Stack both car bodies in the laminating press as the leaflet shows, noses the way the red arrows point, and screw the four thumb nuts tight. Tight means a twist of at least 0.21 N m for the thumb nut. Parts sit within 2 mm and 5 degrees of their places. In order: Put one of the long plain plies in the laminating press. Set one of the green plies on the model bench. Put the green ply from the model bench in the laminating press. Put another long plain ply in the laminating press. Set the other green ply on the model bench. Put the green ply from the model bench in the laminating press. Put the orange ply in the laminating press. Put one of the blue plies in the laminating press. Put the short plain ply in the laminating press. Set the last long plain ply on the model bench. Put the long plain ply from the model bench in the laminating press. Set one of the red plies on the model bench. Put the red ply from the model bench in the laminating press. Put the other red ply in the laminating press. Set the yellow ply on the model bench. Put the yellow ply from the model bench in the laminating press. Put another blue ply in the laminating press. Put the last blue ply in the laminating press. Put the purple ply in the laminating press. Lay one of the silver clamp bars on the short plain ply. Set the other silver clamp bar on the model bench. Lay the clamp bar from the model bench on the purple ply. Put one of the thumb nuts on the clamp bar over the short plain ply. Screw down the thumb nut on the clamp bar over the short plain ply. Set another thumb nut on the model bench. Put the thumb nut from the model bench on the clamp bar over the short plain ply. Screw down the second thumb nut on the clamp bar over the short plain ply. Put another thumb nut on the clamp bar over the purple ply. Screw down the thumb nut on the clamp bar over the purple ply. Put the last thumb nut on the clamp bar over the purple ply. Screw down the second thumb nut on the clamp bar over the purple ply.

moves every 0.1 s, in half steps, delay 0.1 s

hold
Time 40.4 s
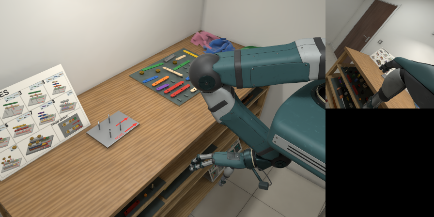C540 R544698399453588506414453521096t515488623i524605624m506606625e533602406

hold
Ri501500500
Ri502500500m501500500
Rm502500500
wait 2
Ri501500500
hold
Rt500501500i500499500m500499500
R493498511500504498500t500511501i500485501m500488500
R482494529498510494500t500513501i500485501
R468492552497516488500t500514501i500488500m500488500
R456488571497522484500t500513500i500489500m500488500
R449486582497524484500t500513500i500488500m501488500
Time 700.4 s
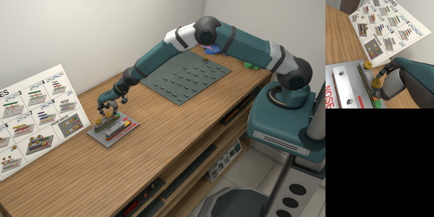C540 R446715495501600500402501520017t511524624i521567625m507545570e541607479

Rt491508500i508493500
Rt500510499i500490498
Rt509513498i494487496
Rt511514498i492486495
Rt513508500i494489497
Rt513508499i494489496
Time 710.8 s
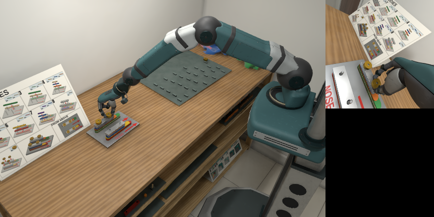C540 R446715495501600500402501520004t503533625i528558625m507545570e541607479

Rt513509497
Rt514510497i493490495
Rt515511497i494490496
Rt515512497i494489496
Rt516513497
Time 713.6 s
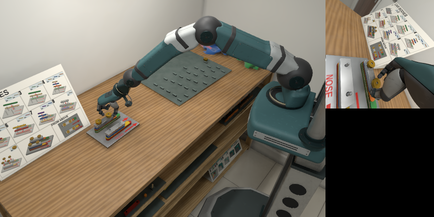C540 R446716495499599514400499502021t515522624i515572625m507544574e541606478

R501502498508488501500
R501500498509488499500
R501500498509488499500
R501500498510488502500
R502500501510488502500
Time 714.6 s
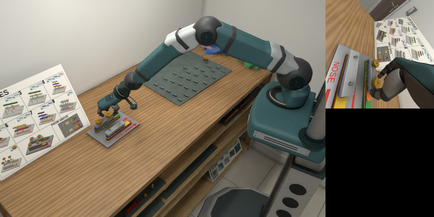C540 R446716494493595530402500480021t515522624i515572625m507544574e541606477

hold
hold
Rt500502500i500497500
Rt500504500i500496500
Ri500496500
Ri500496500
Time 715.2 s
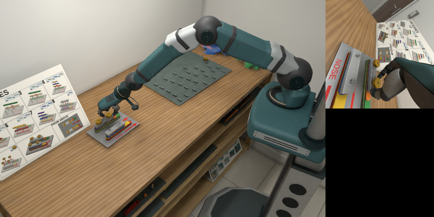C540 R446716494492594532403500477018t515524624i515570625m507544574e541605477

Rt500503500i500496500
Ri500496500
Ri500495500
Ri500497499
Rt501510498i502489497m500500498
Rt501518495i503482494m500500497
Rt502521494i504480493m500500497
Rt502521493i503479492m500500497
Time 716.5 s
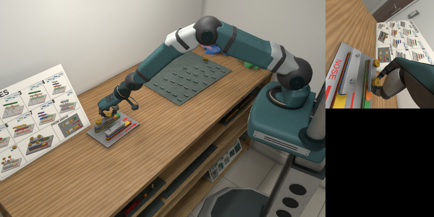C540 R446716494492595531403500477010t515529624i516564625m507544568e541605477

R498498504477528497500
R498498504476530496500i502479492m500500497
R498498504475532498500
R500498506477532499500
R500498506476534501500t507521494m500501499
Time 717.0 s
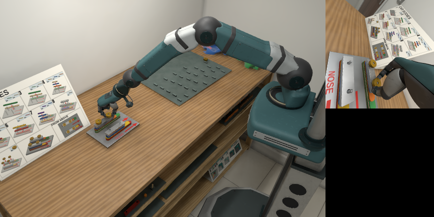C540 R446716494500599514400500500010t512528624i516564625m507544564e541606478

R501498507477534503500
R502498510476534505500
R503500508476534505500t512522493i503480493
R504500506477534508500
R503500503477532508500
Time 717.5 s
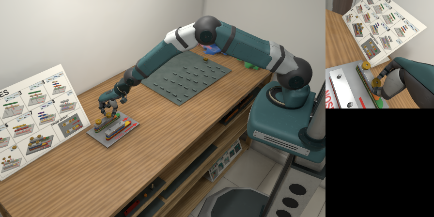C540 R446716495497600493405500530010t510529624i516563625m507545563e542606480

R503500503479532509500
R502500501478530510500
R502500501479528513500t514520494
R502500501481528514500
R502500501487518510500t516520494i501480493
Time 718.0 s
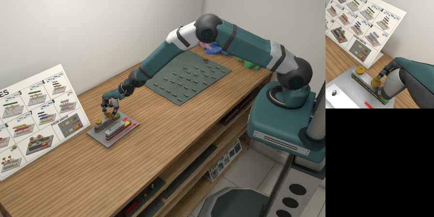C540 R447716496482595475418500557009t508530623i517563625m507545563e543605481

R500500500494508504500
hold
hold
Rt506513496i502488496
Rt501502500i500498500
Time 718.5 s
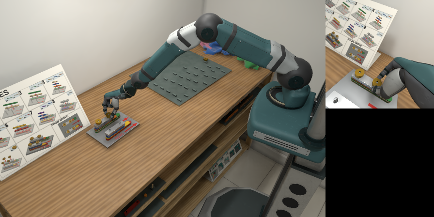C540 R446716495478593472421500562011t515528624i515564625m507545563e543605481

Rt500498500i500502500
Rt500496500i500504500
Rt501493500i500507500m500500502
Rt501493500i500508500m500499505
Rt501496500i500505500m500498507
Rm500499507
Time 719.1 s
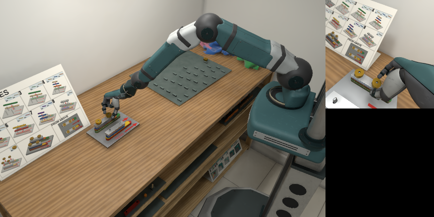C540 R446716495478593472422500562023t515521624i515573626m507544567e543605481

Rm499500506
hold
R499492502
R502470505m500500501
R506456522503502499500i500499500
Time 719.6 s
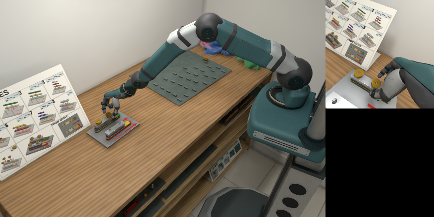C540 R446714496478593472422500562024t515520624i515574626m506544574e543603481

R518464555505502498500
R526480587508504497500
R530494604509506495500
R532498609509506493500
R533502612509506493500
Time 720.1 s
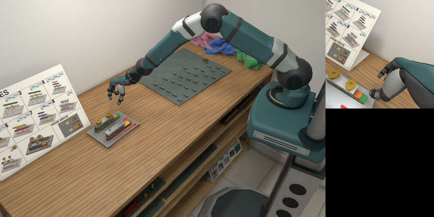C540 R453708517480596479424498565023t515520624i515573626m506543574e548599490

R533500612509506493500
R533502612509506493500
R533502612509506493500
R534502614509506493500
R533500613509504493500
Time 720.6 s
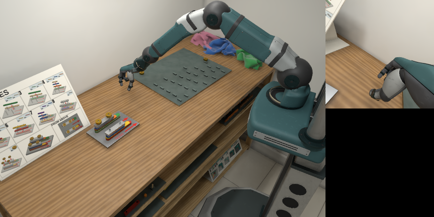C540 R463709546485598488427498569023t515520624i515573626m506543574e552602502

R533500612508504492500
R535502612508504492500
R535502612508504492500
R535502612508504492500
R533500612508504492500
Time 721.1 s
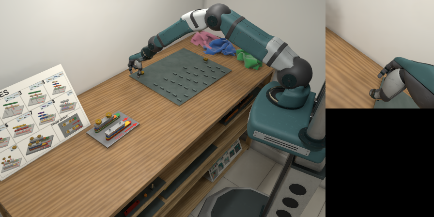C540 R471709572492599494430499571023t515520624i515573626m506543574e556607511

R533500612508502492500
R533502607508502492500
R530502599505502493500
R523502579504502495500
R517500557503500497500
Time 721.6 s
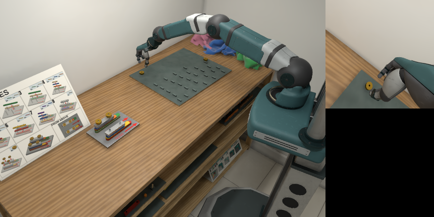C540 R480710600499600499431500573023t515520624i515573626m506543574e561625523

R510500528503500499500
hold
hold
hold
R490522492500498500500
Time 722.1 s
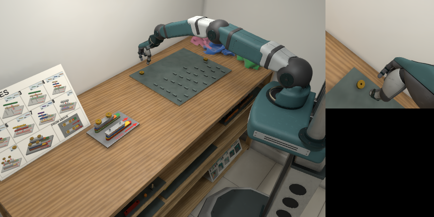C540 R481710604500600500431500573023t515520624i515573626m506543574e561628525

R484544482500496500500
R481558479500496500500
R484558482500496500500
R489554489
R495542496
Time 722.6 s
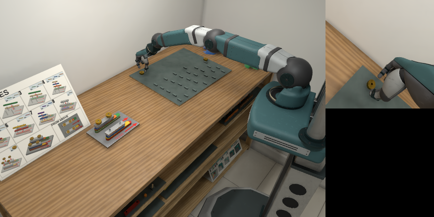C540 R478723600500600500429500570023t515520624i515573626m506543574e559641523

R498524499
R500508500
hold
hold
Rt500504500i500495500
hold
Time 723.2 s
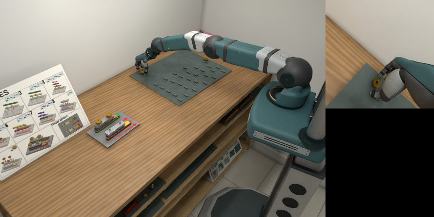C540 R477726600500600500429500570023t515520624i515573626m506543574e560644523

Rt500504500i500494500
Rt500504500i500494500
Ri500494500
Rt499503500i500494500
Rt500503500i500498499
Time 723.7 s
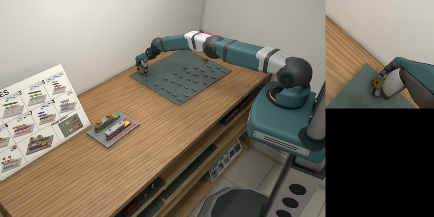C540 R477726600500600500429500570013t516526624i515565626m506543574e560644523

Ri500495499
Rt501508498i501491497m500500498
Rt501512497i502487496m500500497
Rt501513497i502487496m500500497
Ri502487496m500500497
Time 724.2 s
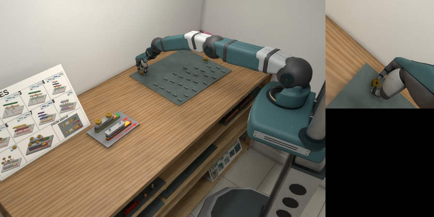C540 R477726600500600500429500570012t515527624i515563625m506544572e560644523

Rm500500497
Rt501513496m500500497
hold
R500494500m500500497
R500482500
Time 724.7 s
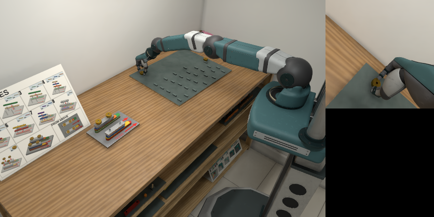C540 R477726600500600500429500570011t515527624i515562625m506544567e560644523

R501462498t501513497m500500497
R499440497
R495436476500496500500m500500497
R487452438500492500500
R482470408500488500500
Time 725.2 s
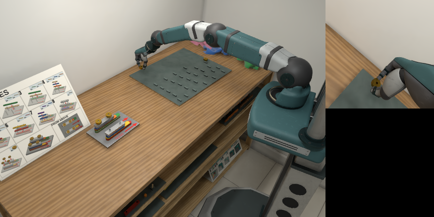C540 R477714596500600501428500569011t515527624i515562625m506544564e559631523

R479484396500486500500
R480492394498486499500
R479494391498486499500
R477492389498484499500
R476492388500484500500
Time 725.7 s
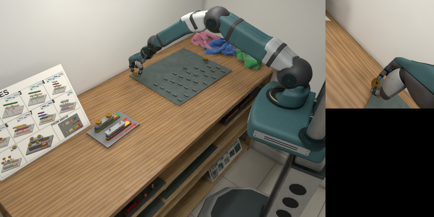C540 R470711567500600501419499558011t515527624i515562625m506544563e555608510

R477494390500484500500
R477494390498482499500
R477494390499482497500
R477494389498482499500
R477492389498482499500
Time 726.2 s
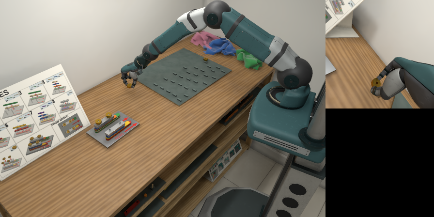C540 R464709539500600501411500545011t515527624i515562625m506544563e551599498

R477494389500482500500
R477494390500482500500
R477494389498482499500
R476492388498482499500
R477494389500482500500
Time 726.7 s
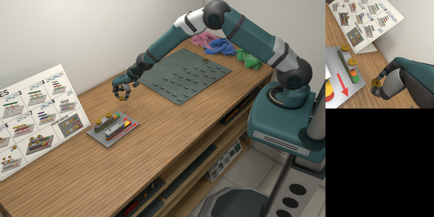C540 R458708513500600501405500531011t515527624i515562625m506544563e549596488

R477494389500482500500
R477492389500482500500
R478492391500482500500
R480494394500482500500
R482494408500486500500
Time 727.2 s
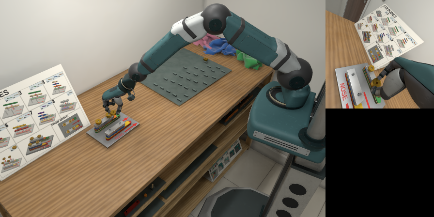C540 R452706485500600501401500515011t515527624i515562625m506544563e546595476

R486496425500488500500
R490498450500492500500
R496498474
hold
hold
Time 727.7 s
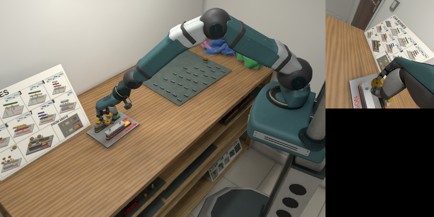C540 R449705472500600500400500507011t515527624i515562625m506544563e545596469

hold
R504514500
R509526499
R506530500
R503524499
R500514500
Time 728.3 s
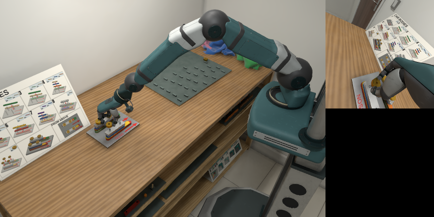C540 R450710472500600500400500507011t515527624i515562625m506544563e544597469

hold
hold
hold
R500500500
R500504500
R502506501
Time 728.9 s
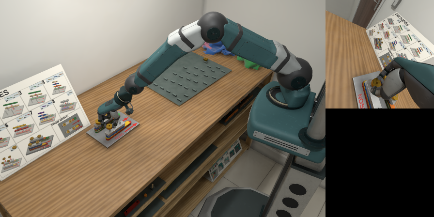C540 R450712472500600500400500507011t515527624i515562625m506544563e543599469

R502506501
R500504500
R500504500
R500506500
R500506500
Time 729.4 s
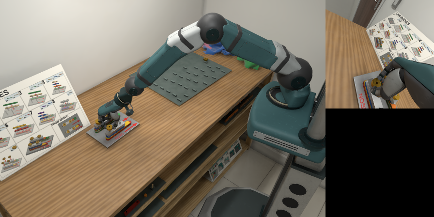C540 R450713472500600500400500507011t515527624i515562625m506544563e543600469

R500506500t502514497i502488497m500501500
R500506500
R500506500
R500504500
hold
hold
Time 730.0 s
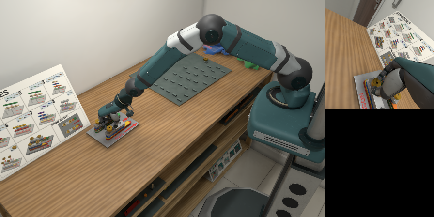C540 R450715472500600500400500507013t515526624i516563626m506545563e542601469

Rt501507498i501494498
Rt500499500i500499500
Rt500498500i500502500
Rt500496500i500504500
hold
Ri500504500
R500500500t500502500m500499505
Rm500499506
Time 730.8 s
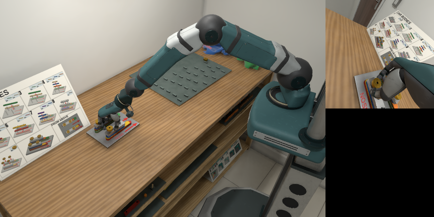C540 R450715472500600500400500507019t515522624i516568626m506545563e542601469

Rm500500506
R502498501m500500503
R508498497m500500502
R515498489500498500500m500500502
R515500489m500500502
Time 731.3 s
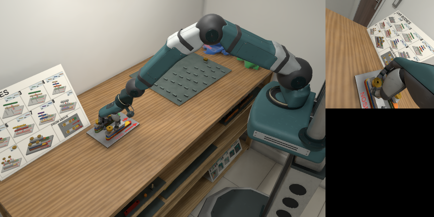C540 R451715471500600500400500507017t515525624i516569626m506544570e543600469

R510502502500500500500m500500502
R507500518500504500500i500496499m500500502
R513500531500506500500i500495499m500500502
R498500530500506500500i500493499
R465500520
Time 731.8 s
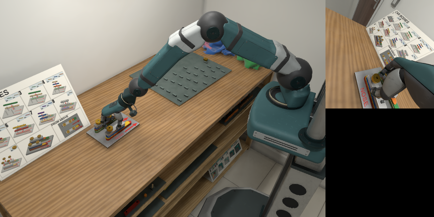C540 R453715475499600500400499509017t515525624i515571626m506544573e543599470

R454500500500500500500i500495499
R478502480501496498500i499500500m500500501
R497500466500494500500i500502500
R495498461499494502500t505503500
R503500467499496502500t507506500
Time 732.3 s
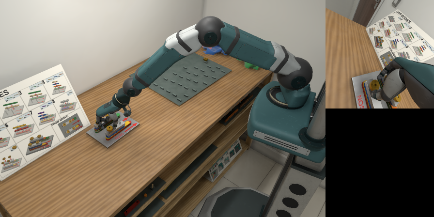C540 R448715471500600500400500506023t510518625i515568625m507544574e541603468

R535500480t508509499
R545500502t505509499
R523498523500504500500t500502500
R502500536501506498500t498499500
R506502542501506498500
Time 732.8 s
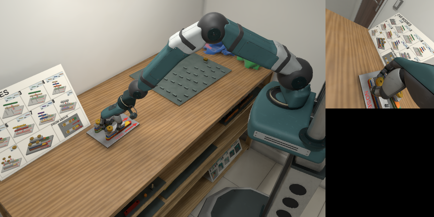C540 R453715470499600500400499506017t517527624i516573626m507544574e543599468

R499500534500506500500i499494499
R467500521t499499500i500493499
R454500500500500500500
R478502480501496498500i500499500
R497498466500494500500i500501500
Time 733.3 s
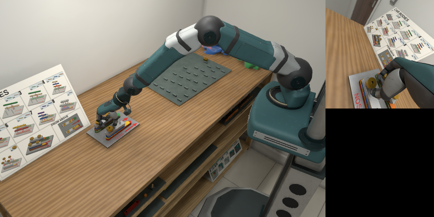C540 R448715474500600500400500508019t511521624i515567625m507544574e542603470

R493498460499494502500t504504500
R503500467499496502500t506506500
R535500480t507510499
R545500502t504510499
R523498523500502500500t500502500
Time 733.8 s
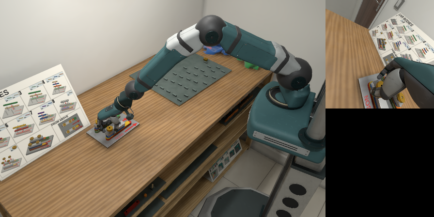C540 R453715468499600500400499505015t517527624i515569625m507544574e543599467

R502500536501506498500t498499500i500499500
R508502542501508498500t498497500
R499500534500506500500i500494500
R465500520
R454502500500500500500i500495499
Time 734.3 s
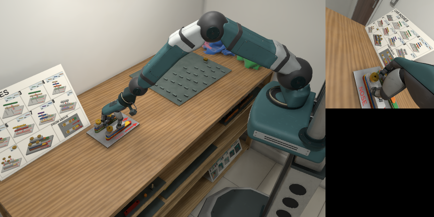C540 R451715476499600500400499509016t515525624i516568626m507544574e543601470

R478502480500496500500i500500499
R499498467500494500500i500501500
R495498461500494500500t505504500
R503500467500496500500t506506500
R533500479t507509500
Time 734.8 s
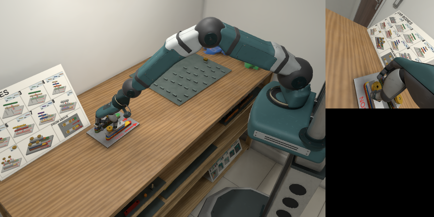C540 R448715469500600500400500505021t514519625i516568625m507544574e542603467

R545498502t504509499
R523498523499504502500t501502500
R503500534500506500500t498499500
R507502540501506498500t498498500i499496499
R499500534501506498500i499494499
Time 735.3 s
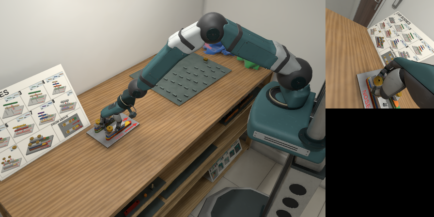C540 R453715472499600500400499507017t516526624i516573626m507544574e543599468

R467500523i499493499
R454500500500500500500
R478502480500496500500i500499500
R497498466499494502500i501501500
R493500460499494502500t505503500i500501500
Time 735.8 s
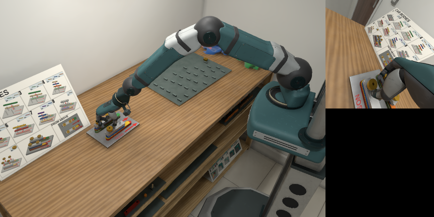C540 R448715474500600500400500508019t510522624i515567625m507544574e542603470

R503500467500494500500t507505500i500501500
R534500480t508510499
R545500501499500502500t505510499
R524498521499504502500t500502500
R503500534500506500500t498499500
